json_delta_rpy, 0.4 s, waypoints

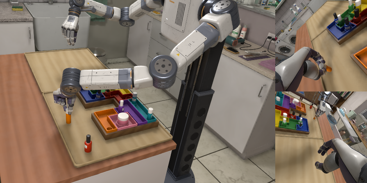R 477 -421 198, 0 0 -100, 58 82 0, 28, tips 15 25 124, 24 69 125, 6 69 125, -10 40 66, -21 39 60. L 624 42 73, 0 0 -100, -3 100 0, 14, tips 16 -32 124, 24 -61 126, 6 -61 126, -10 -40 63, -21 -39 57. Base. Camera 854 953 715, -45 -74 -49, -88 46 12

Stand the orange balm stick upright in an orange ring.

{"right": {"position": {"x": 0.1, "y": -0.2, "z": -0.2}, "grip": 0.30, "thumb": {"thumb_x": 0.1, "thumb_y": 0.1, "thumb_z": 0.0}, "index": {"index_x": 0.0, "index_y": 0.4, "index_z": 0.0}, "middle": {"middle_x": 0.0, "middle_y": 0.4, "middle_z": 0.0}, "ring": {"ring_x": 0.0, "ring_y": 0.2, "ring_z": -0.1}, "little": {"little_x": 0.2, "little_y": -0.1, "little_z": 0.0}}, "left": {"position": {"x": -7.4, "y": 7.0, "z": 51.2}, "rotation": {"roll": -0.2, "pitch": 0.0, "yaw": 0.0}, "grip": 0.01, "thumb": {"thumb_x": 0.3, "thumb_y": -10.2, "thumb_z": -3.0}, "index": {"index_x": -0.8, "index_y": 4.4, "index_z": -1.6}, "middle": {"middle_x": -0.3, "middle_y": 5.8, "middle_z": -2.3}, "ring": {"ring_x": 0.1, "ring_y": 0.0, "ring_z": -4.7}, "little": {"little_x": 0.2, "little_y": 0.0, "little_z": -3.0}}}
